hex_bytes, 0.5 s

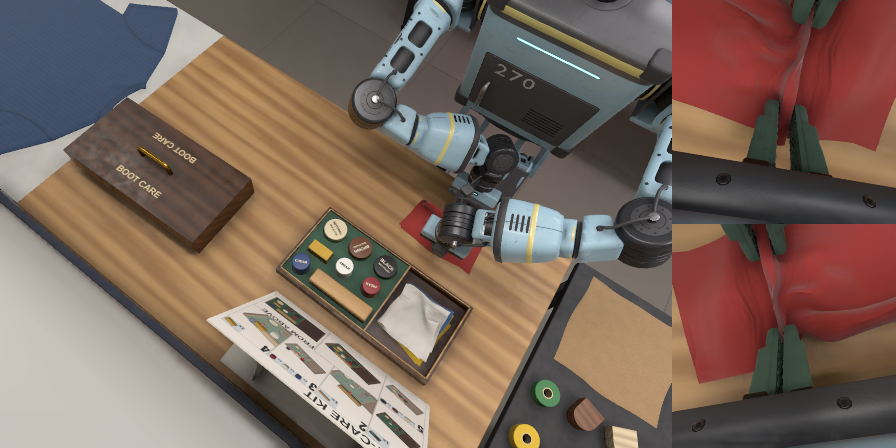R 361 953 456, -24 90 -37, -83 0 55, 2. L 314 954 385, 12 98 17, 84 0 -55, 12. Base. Camera 969, 5 91 42, 100 -6 0

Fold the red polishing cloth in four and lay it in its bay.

800800800800800800FFF8117E57CE7ED7F3807C10800800800
